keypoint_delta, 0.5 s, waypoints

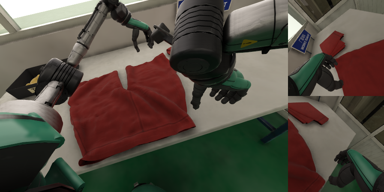R 130 249 199, -2 100 3, 88 1 47, 51, tips 15 14 124, 21 80 125, 4 80 125, -13 81 122, -28 83 109. L -35 239 558, 1 100 -5, -93 -1 -36, 52, tips 15 -13 124, 21 -81 125, 4 -81 125, -12 -81 121, -28 -82 109. Base. Head 33 33. Camera 1162, -11 72 68, 99 15 0

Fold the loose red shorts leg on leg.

R468519502502500507499500493t500500500i500500500m500500500r500500500l500500500 L573512519498500505500499500t500501500m500500500r500500500l500500500 B500500500 E500500
